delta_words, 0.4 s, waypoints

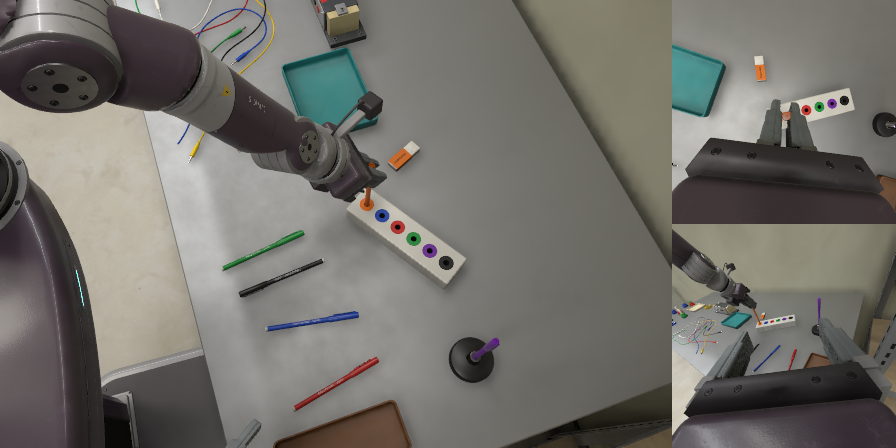R -53 656 -3, 59 18 78, 79 5 -61, 94. L 50 759 395, 50 83 26, 46 0 -89, 13. Camera 1721, 0 92 38, 100 0 0

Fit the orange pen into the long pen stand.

R right 0 tipaway 0 L down 12 tipaway 0 close 13
